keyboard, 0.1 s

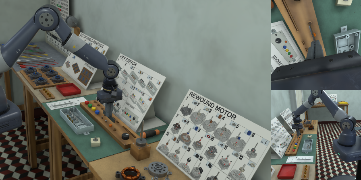R -75 664 1278, 0 100 0, -84 0 -55, 2. Base. Camera 747, 3 38 92, 100 -8 0

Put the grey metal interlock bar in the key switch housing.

> a20 w10 x2
